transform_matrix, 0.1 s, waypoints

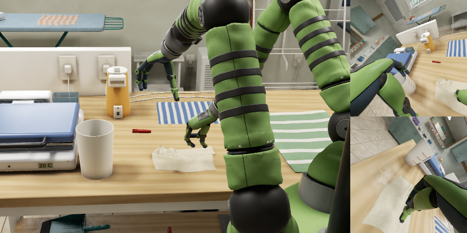R 590 -287 71, 21 -24 -95, 71 71 -2, 14, tips 16 18 147, 15 59 144, 6 35 80. L 627 -115 316, 0 0 -100, -100 0 0, 118, tips 15 27 141, 23 -110 144, 6 -110 144. Camera -303 963 923, 56 -70 -44, -77 -64 3
right matrix: -0.672 0.709 0.214 0.590 0.668 0.705 -0.239 -0.287 -0.320 -0.018 -0.947 0.071; gripper: 0.014; thumb: 0.016 0.018 0.147; index: 0.015 0.059 0.144; middle: 0.006 0.035 0.080
left matrix: 0.000 -1.000 -0.002 0.627 -1.000 0.000 0.002 -0.115 -0.002 0.002 -1.000 0.316; gripper: 0.118; thumb: 0.015 0.027 0.141; index: 0.023 -0.110 0.144; middle: 0.006 -0.110 0.144

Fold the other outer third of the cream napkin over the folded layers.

right matrix: -0.641 0.720 0.266 0.576 0.651 0.694 -0.306 -0.280 -0.405 -0.023 -0.914 0.073; gripper: 0.011; thumb: 0.015 0.020 0.147; index: 0.015 0.061 0.144; middle: 0.006 0.034 0.080
left matrix: 0.000 -1.000 -0.001 0.626 -1.000 0.000 0.001 -0.115 -0.001 0.001 -1.000 0.315
